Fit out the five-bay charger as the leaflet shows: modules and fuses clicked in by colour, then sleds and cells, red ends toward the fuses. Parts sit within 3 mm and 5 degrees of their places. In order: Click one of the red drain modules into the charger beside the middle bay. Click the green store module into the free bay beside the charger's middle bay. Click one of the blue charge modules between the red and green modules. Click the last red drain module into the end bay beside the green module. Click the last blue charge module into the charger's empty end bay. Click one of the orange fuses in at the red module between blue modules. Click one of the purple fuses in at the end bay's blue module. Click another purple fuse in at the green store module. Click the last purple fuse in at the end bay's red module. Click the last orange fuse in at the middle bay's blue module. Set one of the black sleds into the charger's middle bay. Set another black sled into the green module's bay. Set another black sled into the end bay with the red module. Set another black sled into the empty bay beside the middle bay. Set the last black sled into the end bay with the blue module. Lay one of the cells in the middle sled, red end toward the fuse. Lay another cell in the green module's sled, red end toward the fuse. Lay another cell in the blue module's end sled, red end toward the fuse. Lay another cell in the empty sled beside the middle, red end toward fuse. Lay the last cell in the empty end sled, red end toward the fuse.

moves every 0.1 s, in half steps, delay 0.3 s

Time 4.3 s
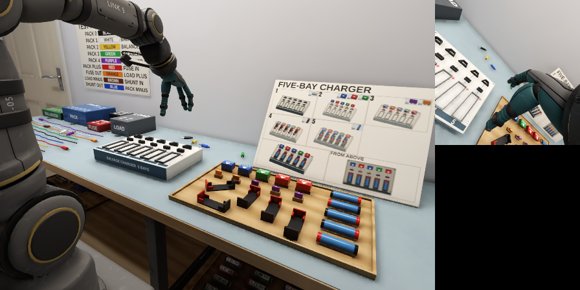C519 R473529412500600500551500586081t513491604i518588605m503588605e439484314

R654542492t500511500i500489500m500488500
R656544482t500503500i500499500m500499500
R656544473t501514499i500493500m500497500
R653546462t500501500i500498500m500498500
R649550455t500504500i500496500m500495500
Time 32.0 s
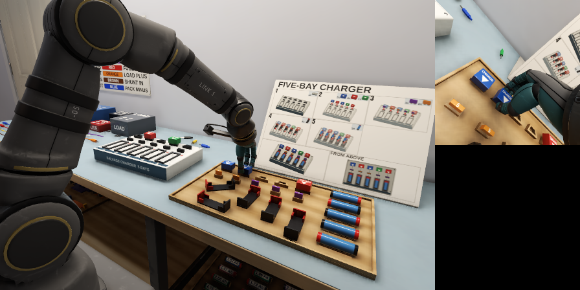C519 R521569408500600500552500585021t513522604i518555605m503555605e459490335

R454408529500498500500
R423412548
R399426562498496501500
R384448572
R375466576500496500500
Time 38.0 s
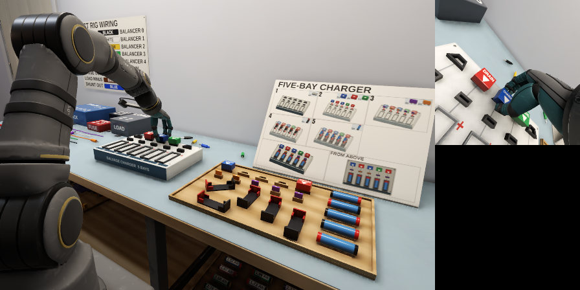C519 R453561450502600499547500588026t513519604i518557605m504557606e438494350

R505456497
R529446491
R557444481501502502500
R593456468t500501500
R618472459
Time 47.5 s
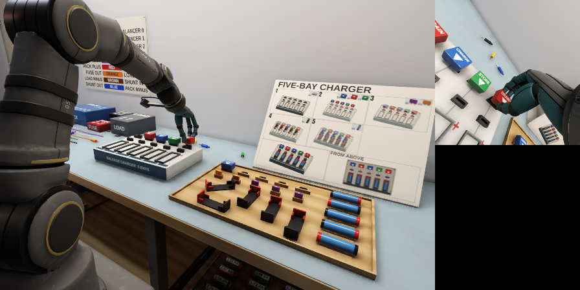C519 R477556437513599495550498587021t511522604i518555605m503556605e444489342

hold
hold
hold
R502512499t504524491i499486495m501491496
R502516499t506536482i499478490m501487494
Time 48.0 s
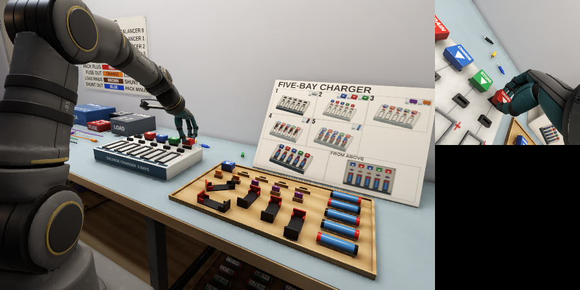C519 R477557437514599495549497587021t511522604i518555605m503556605e444490342

R502522499t507540477i499474488m501485493
R503526501t507542476i499473487m500484493
R503532501
R504538500i499472486m501484494
R506538499
hold
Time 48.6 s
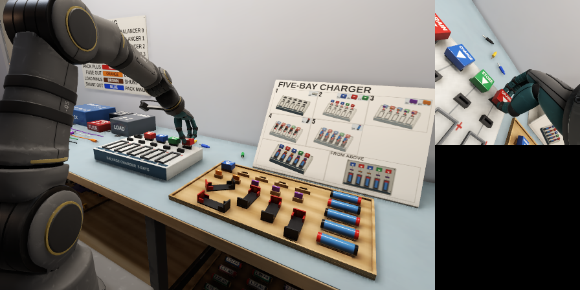C519 R476558438514599496549497587019t512523604i517555605m502555604e444490342

R504518500
R504506500
R504504500
hold
hold
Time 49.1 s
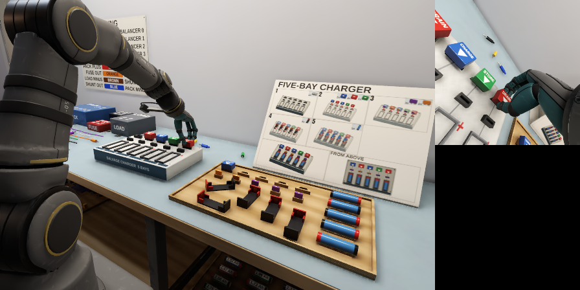C519 R477559437514599496549497587019t512523604i517554605m504555604e444490343

hold
R503506501t504533485i499479491m500488495
R503504501t501512497i500492498m500496499
R502504499t500499500i501500500m500501500
Ri502501500
R501504497t500499500i500502500m500502500
R501502497t500499500i500502500m500502500
R501496497t500494500i500506500m500506500
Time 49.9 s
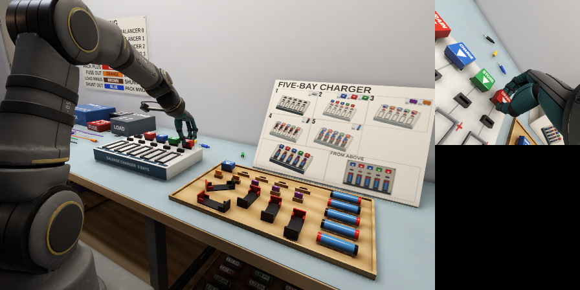C519 R477559438513599495549498587023t512520604i518556605m504557605e444490342

R502486499t501492500i500510500m500510500
R502470499t501494500m499507500
R505458497i500503500m499503500
R527452482501500502500t500499500
R554454465503502505500t500501500m500499500
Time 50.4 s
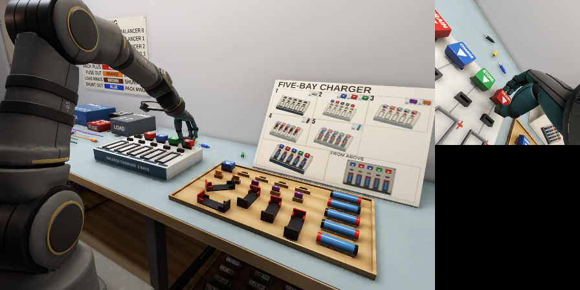C519 R477557437513599495549498587039t513514604i518565605m504565605e444490342

R584466444503502507500t500501500
R606480431504502509500
R617496421503502512500
R622510421503502512500
R616534424504504513500
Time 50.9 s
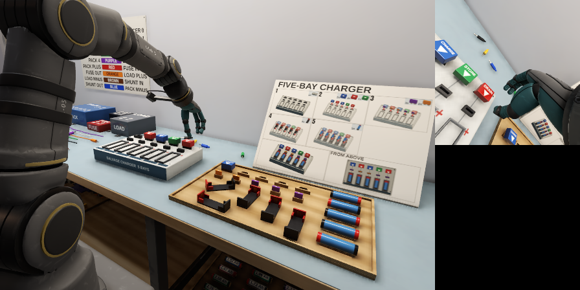C519 R487550431510599496550498587038t513514604i518565605m504565605e446487336

R603556432505504511500
R576572450504504509500
R549574468503502507500
R525556483
hold
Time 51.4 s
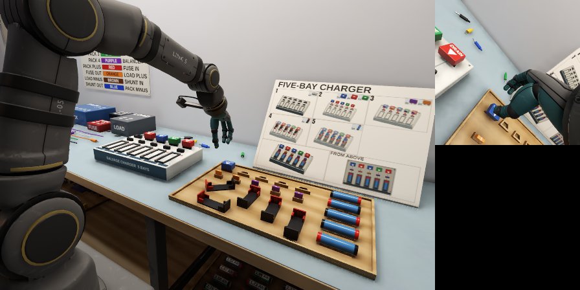C519 R507557417502600499552500586038t513514604i518565605m504565605e451487333

hold
hold
hold
hold
hold
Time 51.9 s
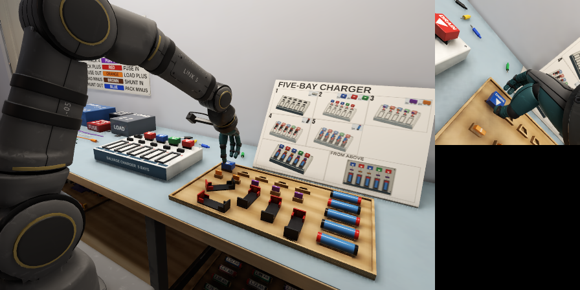C519 R510564415501600500552500585038t513514604i518565605m504565605e453488334

hold
R498500501
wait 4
R501508502
R500516500
R502524499
R502528499
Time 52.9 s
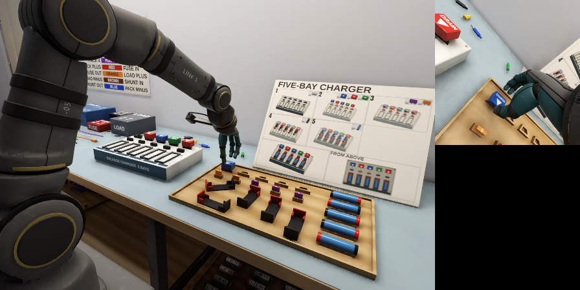C519 R510564415501600500552500585038t513514604i518565605m504565605e453488334

R502524499
R502520499
hold
hold
hold
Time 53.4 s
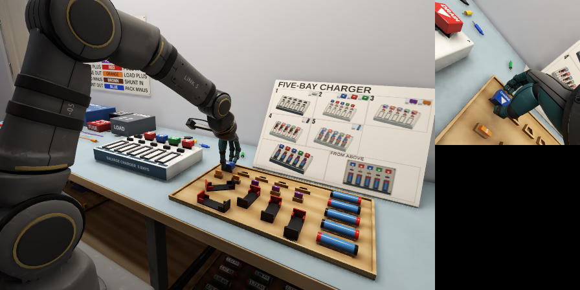C519 R510568415501600500552500585038t513514604i518565605m504565605e454489335

hold
Rt500502500i500498500m500498500
Rt500508500i500492500m500492500
Rt500512500i500489500m500488500
Rt500511500i500489500m500489500
Rt500504499i500498499m500499499
Rt501511496i500495498m500499498
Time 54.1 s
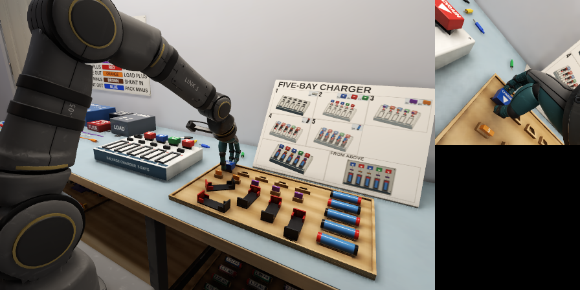C519 R510569415501600500552500585030t513518604i518561605m504561605e455489336

Rt502519494i499491497m500497498
Rt502519494i499490497m500495498
R501496502i499488496m500493498
R501478502
R497454504
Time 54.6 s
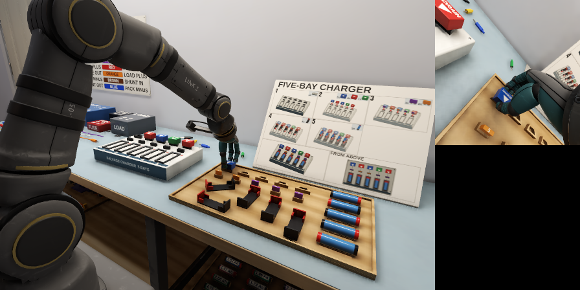C519 R510569415501600500552500585021t513523604i518557605m504557605e455489336

R477426516t501519494i500488497
R450410529500498500500
R419414548
R396430561500498500500
R381450571500498500500
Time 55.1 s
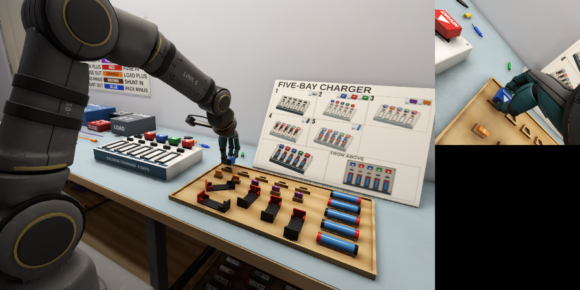C519 R508562416500600500552500585021t513523604i518556605m503556605e452487333

R372466575500496500500
R367480578
R365488579501496502500
R365494579
R365496579501496502500
